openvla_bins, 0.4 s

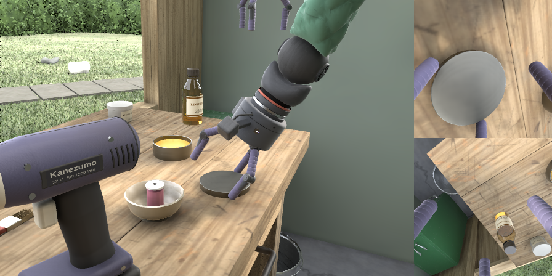R 119 -249 844, -2 94 33, -40 29 -87, 102. L 23 68 657, -51 78 36, -84 -54 -4, 102. Camera 1098, 3 -94 -33

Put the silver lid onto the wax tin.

128 128 128 128 128 128 255 128 128 128 126 128 129 219
